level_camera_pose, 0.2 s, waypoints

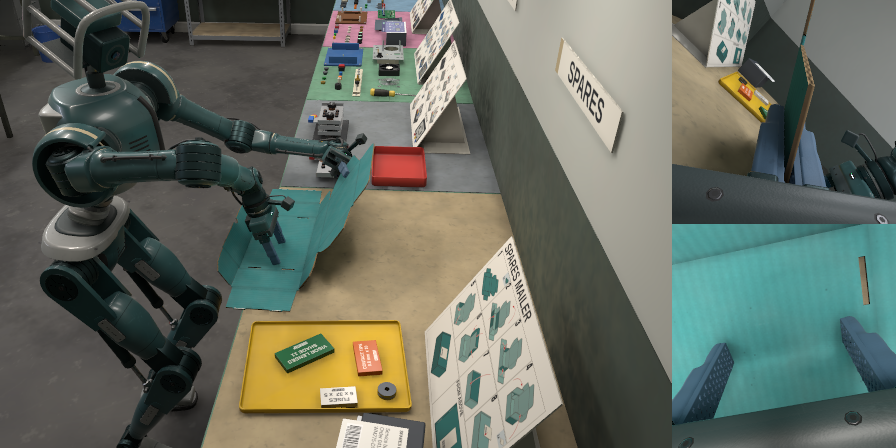R -153 926 1321, 31 95 -2, -7 0 -100, 85. L 30 796 1487, 13 -15 -98, -84 -54 -3, 3. Base. Camera 944, 0 54 84, 100 0 0
R462731580531595498493500400085 L507699622513485402416446497003 B500500500

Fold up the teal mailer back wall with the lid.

R461733580530595498494500400085 L500695622499486401406466506000
